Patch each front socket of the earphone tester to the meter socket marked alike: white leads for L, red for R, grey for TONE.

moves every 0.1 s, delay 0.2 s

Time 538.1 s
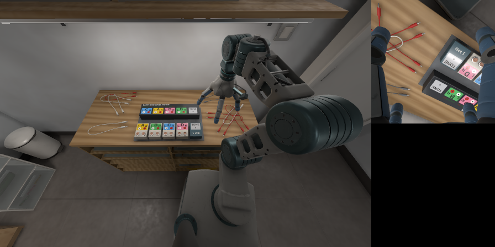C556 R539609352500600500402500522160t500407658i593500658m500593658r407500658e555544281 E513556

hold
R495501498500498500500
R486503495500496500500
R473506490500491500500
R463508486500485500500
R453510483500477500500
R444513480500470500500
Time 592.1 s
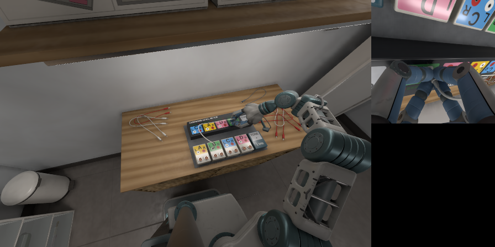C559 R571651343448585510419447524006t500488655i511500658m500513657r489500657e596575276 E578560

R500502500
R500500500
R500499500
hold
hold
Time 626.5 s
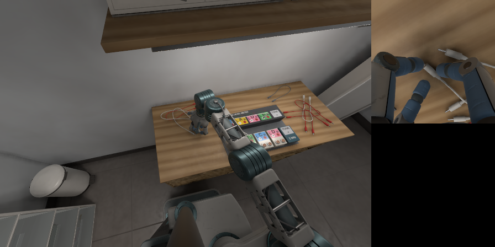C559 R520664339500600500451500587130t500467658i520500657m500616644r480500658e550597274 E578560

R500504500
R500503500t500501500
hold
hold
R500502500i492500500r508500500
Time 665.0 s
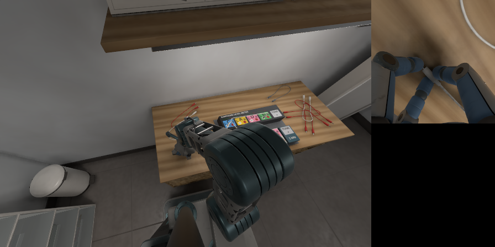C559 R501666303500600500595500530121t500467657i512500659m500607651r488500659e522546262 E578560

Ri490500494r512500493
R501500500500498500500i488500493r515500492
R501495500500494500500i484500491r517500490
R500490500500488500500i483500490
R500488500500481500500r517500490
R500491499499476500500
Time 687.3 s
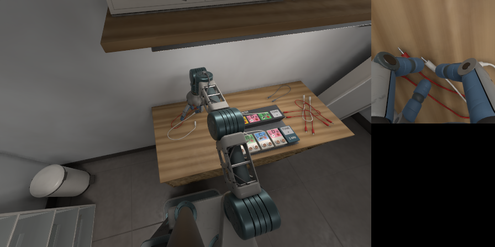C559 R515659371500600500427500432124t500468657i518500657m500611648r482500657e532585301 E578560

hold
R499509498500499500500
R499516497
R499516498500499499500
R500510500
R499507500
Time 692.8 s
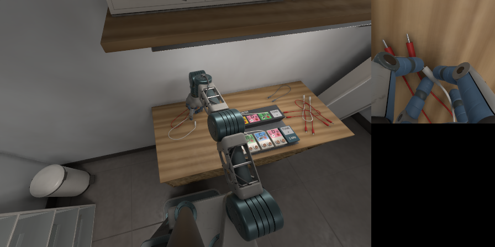C559 R514662370500600500464500407063t500467658i513500659m500549665r488500658e533586301 E578560

Ri483500490m500481495r517500490
Rm500483495
Rm500484495r517500490
hold
hold
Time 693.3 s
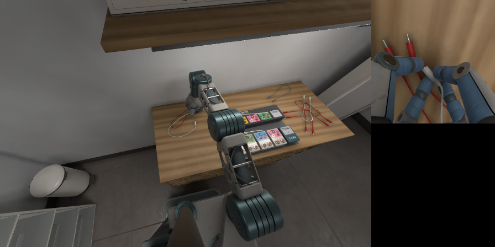C559 R514662370500600500464500407039t500467658i512500658m500525661r488500658e533586301 E578560

Ri491500496m500488496r508500496
Ri487500493m500486495r512500494
Ri484500491r515500492
Ri483500490r516500491
Ri483500490r517500491
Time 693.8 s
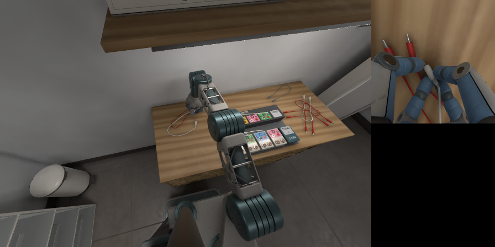C559 R514662370500600500464500407029t500467658i513500658m500515658r488500658e533586301 E578560

Rr517500490
hold
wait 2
Rt500513502i491500496r508500496
Ri487500494r512500494
Rt500515500i485500493r515500493
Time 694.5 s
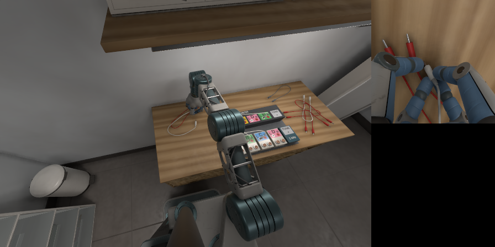C559 R514662370500600500464500407028t500467658i512500658m500514658r488500658e533586301 E578560

Rt500510498i484500491r515500492
R500500500t500509497i483500490r516500491
Rt500512495r517500490
hold
hold
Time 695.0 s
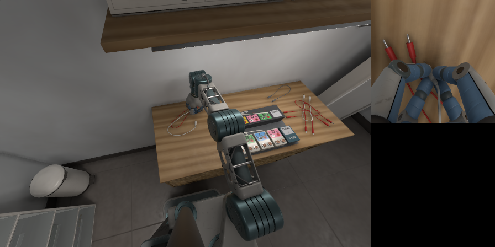C559 R514662370500600500464500407013t500482659i512500658m500514658r488500658e533586301 E578560

Rt500505498i492500496r508500496
Rt500508497i488500494r512500494
Rt500510495i484500491r516500491
Rt500513494i483500490r517500490
Rt500515492
Rt500512494i483500491m500484492r516500491
Rt500523486i467500477m500468478r532500477
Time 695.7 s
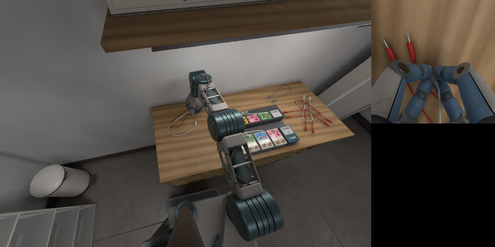C559 R514662370500600500464500407011t500484658i512500658m500514658r488500658e533586301 E578560

Rt500532477i455500461m500456463r545500461
hold
Rr544500461
Rt500529480
R500501500
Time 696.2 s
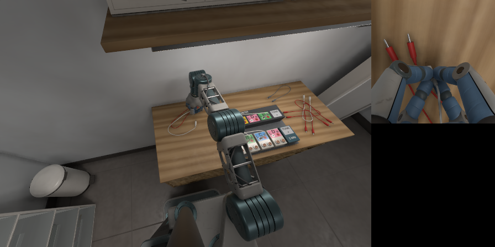C559 R514662370500600501464501407006t500487656i511500658m500512657r489500658e533586301 E578560

R500498500
R500494499
R500488499
R500484500
R500483500
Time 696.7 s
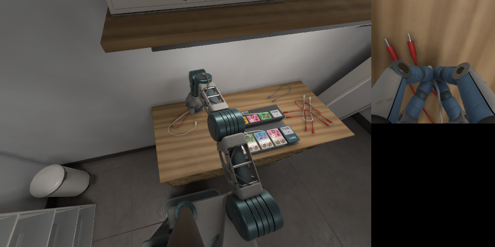C559 R514660370500600500464500407005t500488656i511500658m500512657r489500658e533586301 E578560

R501484500
R501484500
R500487500
R499493500
R500498500
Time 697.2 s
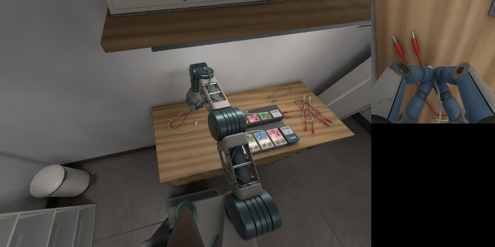C559 R514652370500600500464500407005t500488656i511500658m500512657r489500658e532583300 E578560

hold
hold
R507493496500504501500
R515485493501508502500
R525476490501515504500
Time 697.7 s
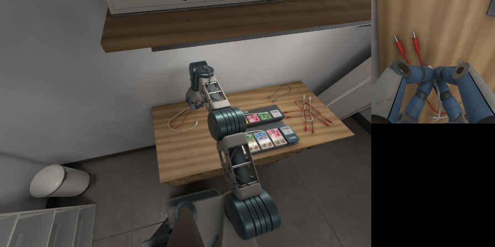C559 R514651370500600500464500407005t500488656i511500658m500512657r489500658e532583300 E578560

R530471489501520506500
R535469487501526508500
R538469485500531510500
R541474482499535512500
R543481481498536513500
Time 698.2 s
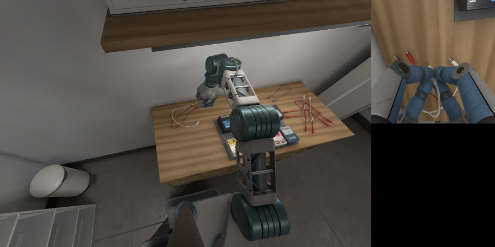C559 R529637365491600504434497425005t500488656i511500658m500512657r489500658e546570293 E578560

R546489480496536514500
R548495480495537514500
R549499481493536514500
R549500480493534515500
R549501480492532514500
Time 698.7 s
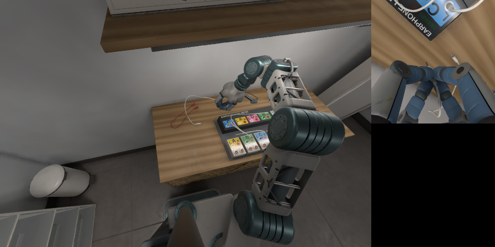C559 R551630355474596511405476481005t500488656i511500658m500512657r489500658e564558281 E578560

R548501480492529513500
R546505481492524512500
R543511483493520510500
R531520488496512506500
R516526493498504503500
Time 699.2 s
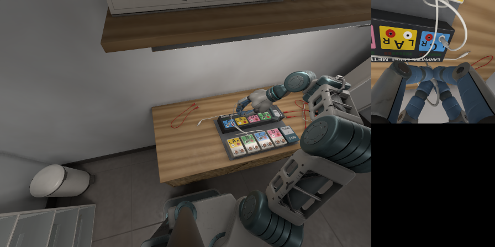C559 R576631346459590517417456533005t500488656i511500658m500512657r489500658e582559275 E578560

R505525497
R502520500
R500510499500501499500
R500503500
hold
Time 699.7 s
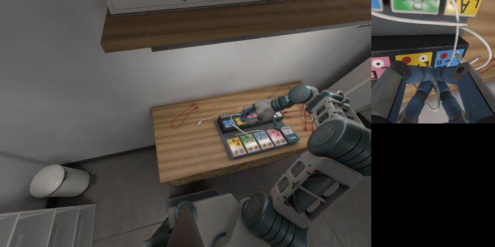C559 R582642343456588517421453541005t500488656i511500658m500512657r489500658e589562274 E578560

hold
R500500500
R499502501
R499504501
R500505501
R500505500
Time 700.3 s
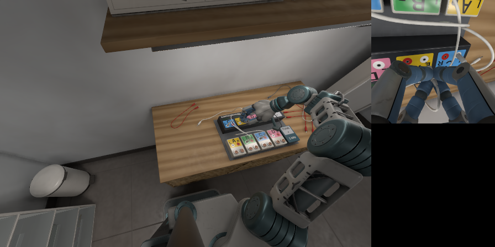C559 R582643343457589517421454541005t500488656i511500658m500512657r489500658e588562274 E578560

R500505500
R500505500
R500505500
R501505500
R501505499
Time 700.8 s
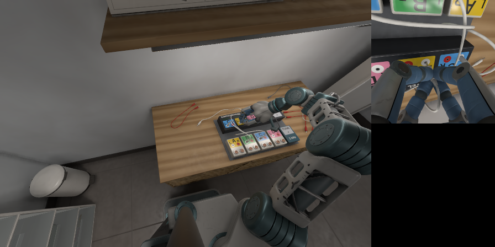C559 R582646344457589517421454541005t500488656i511500658m500512657r489500658e588562274 E578560

R500506499500500500500
R500507499
R500508499
R500508499
R500510500
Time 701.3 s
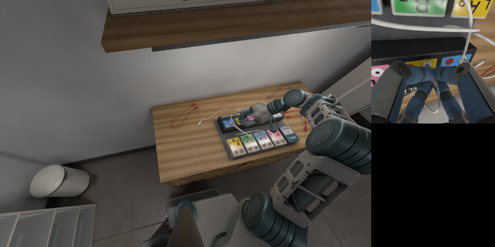C559 R582648344457588518421453540005t500488656i511500658m500512657r489500658e588563275 E578560

R500512500
R500512500
R500512500
R500510500
R500508500
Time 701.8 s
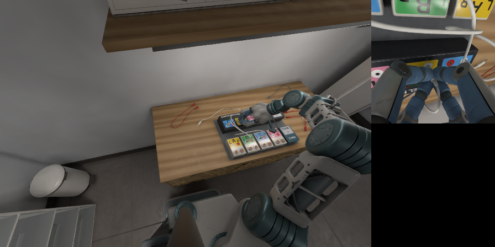C559 R582649344457588519421453540005t500488656i511500658m500512657r489500658e589563275 E578560

R500503500
R500500500
hold
hold
Ri456500461m500459464
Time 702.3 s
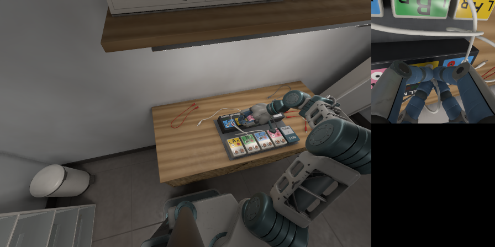C559 R582649343457588518421453541005t500488656i512500658m500512657r489500658e589563275 E578560

R500500500t500521486i465500472m500467474r534500472
Rt500504496i488500490m500489491r511500490
Rt500491501i508500499m500508500r491500499
Rt500489502i512500500m500512501r487500500
Rt500488502i513500500m500513502r487500501
Rt500494502i508500501m500508502r492500502
Rt500499501m500503501r498500501
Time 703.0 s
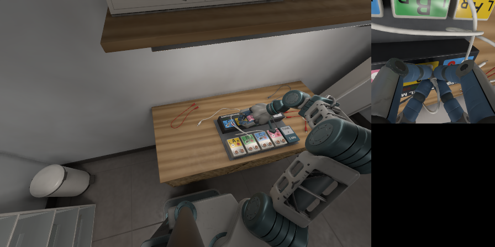C559 R582649343457589517421454541017t500481656i517500657m500517656r483500656e589563275 E578560

Rt500501500i500500501m500499500
R500499500i499500500m500499500
R500498500
R500491500
R500482500
R500469500
